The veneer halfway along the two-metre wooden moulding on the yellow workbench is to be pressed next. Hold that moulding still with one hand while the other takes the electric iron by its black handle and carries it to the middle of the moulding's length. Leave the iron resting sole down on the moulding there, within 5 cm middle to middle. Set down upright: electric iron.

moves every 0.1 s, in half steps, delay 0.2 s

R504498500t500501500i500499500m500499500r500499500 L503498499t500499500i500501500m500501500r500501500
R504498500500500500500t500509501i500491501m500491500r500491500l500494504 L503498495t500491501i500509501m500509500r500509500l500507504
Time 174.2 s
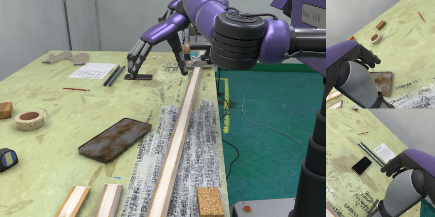C525 R523600722500600500400500495168t526481716i537682718m507683719r478684713l451681680e678505750 L495606563500600500600500506168t526519716i537317718m507317719r478316713l451319680e547546445

R503498502500502500500t500513501i500486501m500488500r500488500l500491505 L504500489t500487501i500514501m500512500r500512500l500509505
R507498504500504500500t500515501i500487500m500488500r500488500l500493503 L504504477500502500500t500485501i500513500m500512500r500512500l500509505
R509496505500508500500t500513500i500489500m500488500r500488500l501496502 L506508462500504500500t500487500i500512500m500512500r500512500l501509504
R513496505500512500500t500513500i500488500m500488500r500488500l501491504 L509510445500504500500t499487500i500512500m500512500r500512500l501510504
R515496506500514500500t500512500i500488500m500488500r500488500l500489505 L508512431500504500500t499487500i500513500m500512500r500512500l500511504e514524429
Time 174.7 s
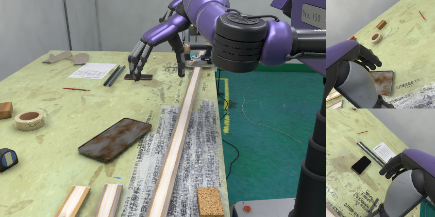C525 R524600723500600499400500497144t526497718i537666719m507670719r478670713l452670686e678504750 L495607559500600500600500505144t527503718i537334719m507330719r478330713l451330686e548547442

R517498510500516500500t500513500i500488500m500488500r500488500l500489504 L508516423501506498500t500487500i500512500m500512500r500512500l499512502e519524421
R520500514501520498500t500512500i500488500m500488500r500488500l500491502 L509518422499506497500t500489500i500512500m500512500r500512500l499512500e523524418
R521498515501524498500t500510500i500488500m500488500r500488500l500488501 L510516420499506497500t500490500i500512500m500512500r500512500e526524420
R523496516501526498500t500509500i500495500m500488500r500488500l500488500 L510516420499506497500t500491500i500505500m500512500r500512500e530520422
R528498516499528497500t500502500i500495500m500495500r500495500l500496500 L509516417499506497500t500497500i500505500m500505500r500505500l500502500
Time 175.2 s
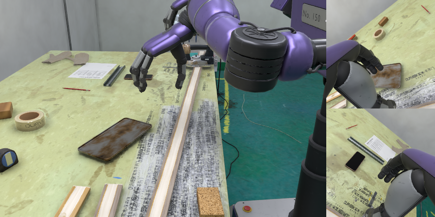C525 R527601726500600498401501514104t526517718i537646719m507649719r478650713l452654691e681497746 L496612540499600500600501499104t526483718i537354719m507351719r478350713l452353691e552551422

R529498522499532497500t500502500i500496500m500495500r500496500l500497500 L508516419499504497500t500498500m500505500r500504500
R531500523499534497500t500499500i500499500m500499500 L510518420499504497500i500502500m500501500
R531500523499536497500t500506500i500498500m500497500 L510518420499506497500t500492500i500504500m500503500
R532500524500536496500t500502500i500499500m500499500 L508518419498506499500t500498500i500502500m500501500e544518429
R532500524500536496500t500505500i500496500m500498500e453474489 L508520419498504499500t500493500i500504500m500503500e545514436
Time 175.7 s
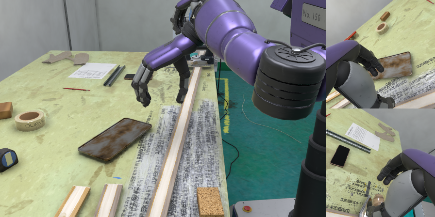C525 R534601731501600496410502544091t527523718i537640719m507640719r478640713l452643691e683487739 L498617518499600501600501493090t526477718i537361719m507360719r478360713l452356691e563556398

R531500523500536496500t500499500i501500500m499500500 L509522422499504497500t500502500i500498500m499500500e547518440
R531498523500534496500i500501500m499500500 L508520423498504499500
R533502522500534496500m500501500 L511528423498506499500m500499500
R532504524500536496500m501500500 L510532424498506499500t500502500
R531504526500536496500e445504514 L507534425499504497500
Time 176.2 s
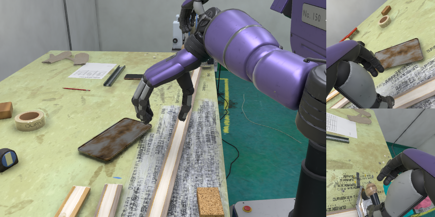C525 R542601737500600494432504573087t527525718i537639719m506639719r478640713l452643691e683479734 L500623496499600500599501487086t526474718i537361719m506361719r478360713l452356691e577559378

R530504525499536495500e450526529 L508540428501504498500
R530508525499536495500e445520523 L508544435500504500500e550520462
R531510523499534495500 L509550442500504500500
R528508519500532496500 L506550455500504500500
R525510517500530496500 L506550471
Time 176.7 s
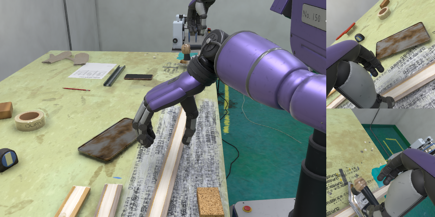C525 R550603743500600493463507592088t527525718i537639719m507639719r478640713l452643691e681479734 L502635477500600500598500481087t526475718i537361719m507361719r478360713l452356691e594565362

R520512517499526495500 L503538488497502501500
R518514517499522495500 L502522497
R513514513500520496500 L503510499
R510512506499518497500
R505510503499514497500
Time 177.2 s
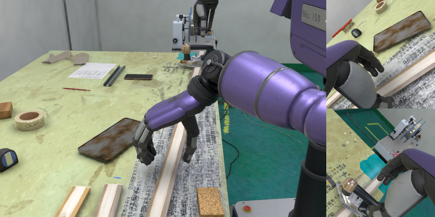C525 R555606748500600492489508599088t527525718i537639719m507639719r478640713l452643691e675477733 L502645471500600500598500478087t526475718i537361719m507361719r478360713l452356691e601569358

R505510503499510497500 L502498501
R503508502500506500500
R502502501500504500500
hold
R502498501
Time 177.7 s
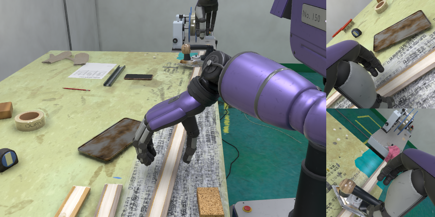C525 R556609748500600491500509600088t527525718i537639719m507639719r478640713l452643691e669477734 L502645471500600499598500478087t526475718i537361719m507361719r478360713l452356691e601569358

hold
hold
hold
hold
R504498500
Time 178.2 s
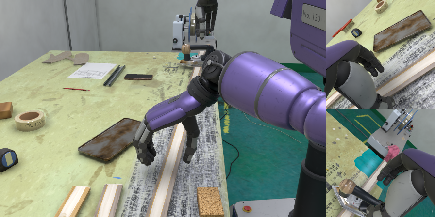C525 R556609748500600491501509600088t527525718i537639719m507639719r478640713l452643691e668478734 L502645471500600499598500478087t526475718i537361719m507361719r478360713l452356691e601569358

R506496501 L503496502
hold
hold
L503498499
hold
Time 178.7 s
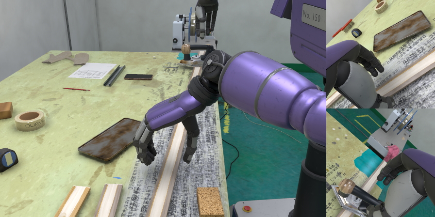C525 R556609748500600491501509600088t527525718i537639719m507639719r478640713l452643691e669477734 L502645471500600499598500478087t526475718i537361719m507361719r478360713l452356691e601569358

R503500499t500505500i500495500m500495500r500495500l500496500 L503502499t500495500i500505500m500505500r500505500l500506500
R500508500t500512500i500488500m500488500r500488500l500489500 L503512499
R496520500500502500500t500512500i500488500m500488500r500488500l500489500 L503524499t500495500i500505500m500505500r500505500l500506500
R489538498t500511500i500488500m500488500r500488500l500489500 L503536502t500496500i500504500m500504500r500504500l500503500e490516508
R489552496500502500500t500509500i500490500m500495500r500489500l500489500 L503538502i500502500m500501500r500506500l500505500
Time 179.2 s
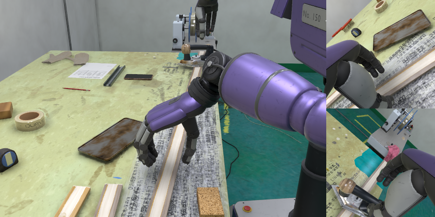C525 R556610748500600491501509600071t527533718i537630719m507630719r478632713l452635691e668478735 L503647471500600499598500478079t526471718i536365719m507366719r478364713l452362691e601570358

R491558495t500508500i500495500m500495500r500495500l500496500 L503526499t501488498i500506499m500503499r500506500l500505500
R496552495501502503500t500503500i500496500m500495500r500496500l500496500e436534522 L503514499502500501500t500494500i500508500m500508500r500507500l500508500
R499540497t500498500i500499500m499500500 Lt500490500i500511500m500511500r500512500l500512500
R502528497t500504499i500496499m500499499 Lt499493501i500510501m500511501l500505500
R503518499t499500500i500499500m500499500 Lt500499500i500501500m500501500r500504500l500503500
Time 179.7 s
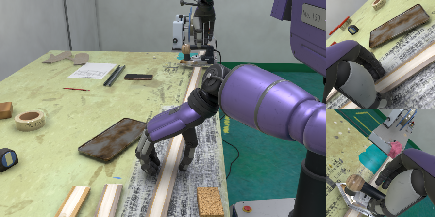C525 R553624747500600491503509600049t527544718i536619720m507619719r478620713l452624691e658483739 L503655471500600500598500478061t527461717i536374719m507373719r478373713l452371691e602573358

R503510499t500505499i500498500m500497500 Lt501490498i500505499m500501499r500501500l500502500
R503502499t500508498i500496499m500497499 Lt502480495i500510497m500503498
Rt501511498i500495499m500496499 Lt502477494i500512497m500505498
Rt500498501i500502500m500500501 Lt502476494i500515496m500508498r500501500l500501500
Rt499497502i500499501m500497501r500495500l500495500 Lr500503500l500503500
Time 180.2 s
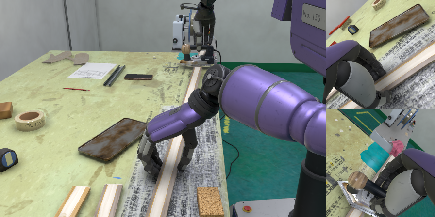C525 R553629746499600491503509600039t527550716i536614719m507617718r478619713l452623691e656486741 L503655471500600500598500479049t527455717i537379719m507379719r478381713l452378691e602573358

Rt499493502i500491501m500490501r500488500l500488500 L502498501
Rm500488500r500488500l500488500 Li499515497r500504499
Ri500488500m500487500r500488500l500487500
Rt500506499i500500499m500500499r500499499l500495500
Rt501515497i500497498m500501498r500497499
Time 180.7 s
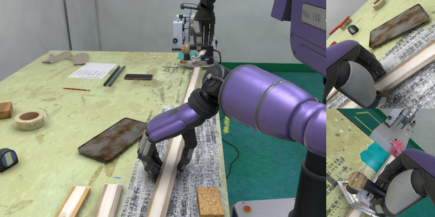C525 R553628747499600491503509600034t526546718i536606720m507607720r478608713l452611691e656485741 L503655471500600500598500478048t527454717i537380719m507380719r478383713l452381691e602573358

R503498499t502524494i500494496m500500497r500497499
Rt502527493i499488496m500494498r500497499l500498500 Lt501478495
Rr500496499
Ri499487497
Rt501523493
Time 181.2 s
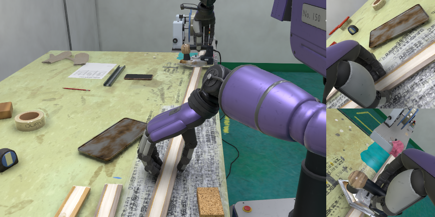C525 R553629746499600491503509600024t527555717i536605718m507605718r478605713l452606691e656486741 L503655471500600500598500478048t527455717i537380719m507380719r478384713l452381691e602573358

Ri500486496r501496499 Lt501479495i500513497m500506499
Lt501480495r500502500
hold
Lm500505498
R503492502 Lt501481496i499512497
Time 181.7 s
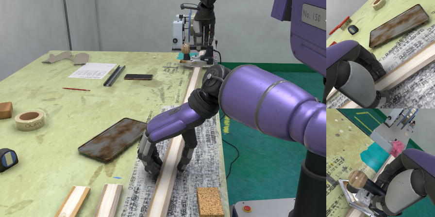C525 R553629746499600491503509600023t527555717i537604719m507605718r478604713l452605691e656485741 L503654471500600500598500478048t527455717i537380719m507380719r478384713l452381691e602573358

R503484502
R502470501
R500452496
R499438486
R497428473
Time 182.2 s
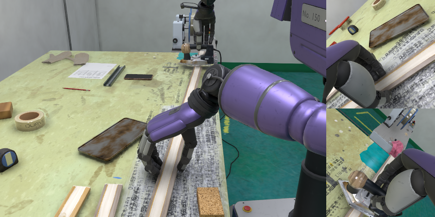C525 R553626747499600491503509600024t527555717i537605719m507605719r478604713l452605691e657485740 L503654471500600500598500478049t526455717i536380719m507380719r478384713l452381691e602573358

R494442459e462490489
R494462455e451494492
R498480464e450506498
R501488479e459512503
R502490492t500522493i499486495r500495498e465512505
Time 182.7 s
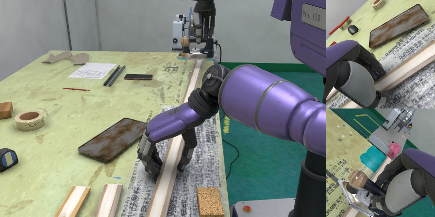C525 R551615737499600492504508600024t527555717i537605719m507605719r478604713l452605691e658479736 L503654471500600500598500478049t526455717i536380719m507380719r478384713l452381691e602573358

Re466510506
hold
hold
hold
hold
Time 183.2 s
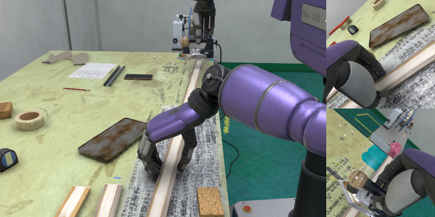C525 R551615736499600491503509600024t527555717i536605719m507605719r478604713l452605691e657480736 L503654471500600500598500478049t526455717i536380719m507380719r478384713l452381691e602573358

R502488489500496500500
R499488474500490500500
R494488448500484500500t499522493r501496499
R489486424500476500500e444504497
R486488406500470500500e439502494
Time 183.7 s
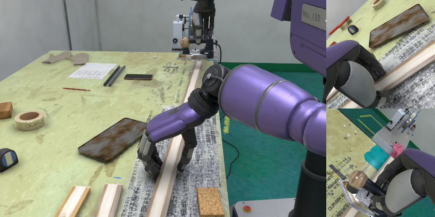C525 R550615732500600491498509600024t527555717i536605719m507605719r478604713l452605691e657480737 L503654471500600500598500478049t526455717i536380719m507380719r478384713l452381691e602573358

R484488398497466501500e437506493
R484490393495466501500e437506493
R482490392493466500500e435504492
R482490392493464500500e433506488
R482490392492464502500e433504484
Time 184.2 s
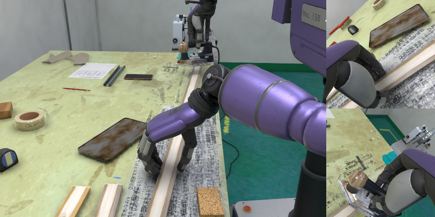C525 R545615705503600495470506595024t527555717i536605719m507605719r478604713l452605691e647478734 L503654471500600500598500478049t526455717i536380719m507380719r478384713l452381691e602573358

R482490392492466502500e432500481
R482488392492466502500e434498475
R482490389490464501500e433506476
R482488389490464501500t498522493r500495498e428532497
R481488391490464501500e427532494
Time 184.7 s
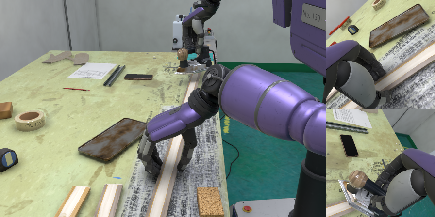C525 R539615676506600497441506581024t527555717i536605719m507605719r478604713l452605691e631473727 L503654471500600500598500478049t526455717i536380719m507380719r478384713l452381691e602573358

R482490392490464501500e426534491
R482490389490464501500e426538491
R481488391490464501500e429524474
R481490394490466501500e433526476
R481488394490466501500t502524493i500487496r501497499e432538485
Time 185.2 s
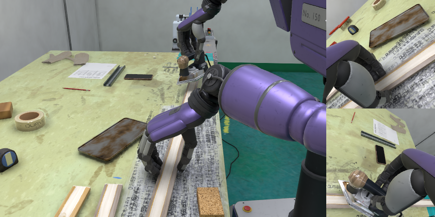C525 R534615646507600499418507557024t527555717i536605719m507605719r478603713l452605691e612475720 L503654471500600500598500478049t526455717i536380719m507380719r478384713l452381691e602573358

R481488394490466501500e434530475
R480488393490464501500e433530472
R482488389490464501500e430544477
R481488394490466501500e434536470
R480492396490466501500t499522493i499485495e441524458
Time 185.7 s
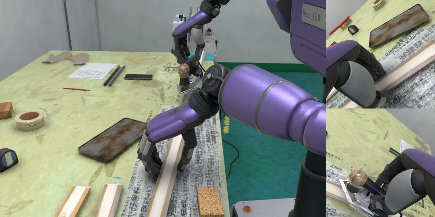C525 R528615617509600501405508529023t529556717i537606720m507605719r478603713l452605691e595477709 L503654471500600500598500478049t526455717i536380719m507380719r478384713l452381691e602573358

R480492393492466502500e444520453
R483496395492466502500e439536457
R484502402492468502500e428570481
R484510416492474502500e419600499
R485518431492478502500e422616510
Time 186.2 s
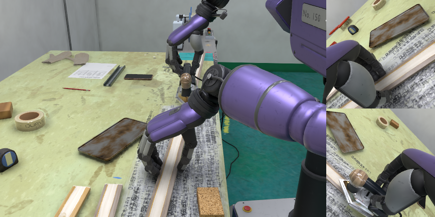C525 R523616589510599504401510498023t529556717i537606720m507605719r479603713l452605691e579479695 L503654471500600500598500478049t526455717i536380719m507380719r478384713l452381691e602573358

R490524443490484501500e430622512
R493528456e437624512
R496530472e450612510
R497528485e465588507
R500518493t499516495i499489496m500497498e480562507
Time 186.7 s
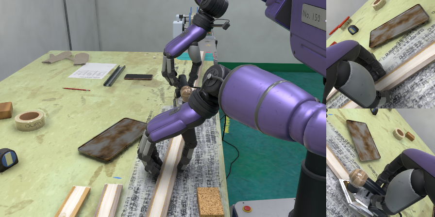C525 R520624573509600504402510484023t529556717i537606720m507605719r479603713l452605691e560504692 L503654471500600500598500478049t526455717i536380719m507380719r478384713l452381691e602573358

R502508497t499512497i500491497m500498499r500499499e488542505
R502504501t499509497i500494498m500499499r500499500e493526500
Rt498508498i500495499r500501500
Ri500496499m501500500
Rr499500500
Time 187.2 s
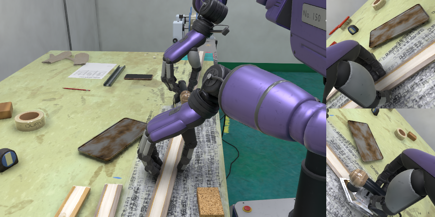C525 R519629571508600501402508484025t529554717i537605719m507604718r479602712l452605691e556515693 L503654471500600500598500478049t526455717i536380719m507380719r478384713l452381691e602573358

Rt499510497
R503510502t499508498i500496499r500500501
Rt500503500i500499500r501500500
R503504502502500501500t500499500i500501500m500501500r501501500l500501500
R503500502t500497500i500502500m500502500r500502499l500502500
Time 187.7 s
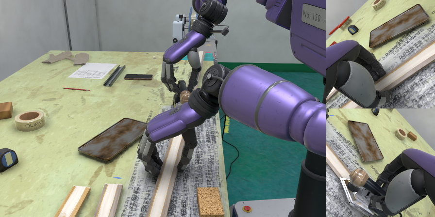C525 R519629571509600501402509484024t528555717i537606719m508605719r478603713l452605691e556516694 L503654471500600500598500478049t527455717i536380719m507380719r478384713l452381691e602573358

R503496499t500496500i500504500m500504500r500504500l500504500 Lt500485497i500510498m501504499r500502499
R503494499t500495500i500504500m500505500r500505500l500505500 Lt500494499i500504499m500502500r500501500
R502492501t499489500i500513500m500513500r500514500l500518500 Lt500501500i500499500m500499500r500499500l500499500
R502490501t499482500i500520500m500517500r500514500l500522500 Lt500502500i500498500m500498500r500497500l500498500
R503484499i500518500m499518501r500521500l501517500 Lt500503500i500497500m500497500r500496500l500496500
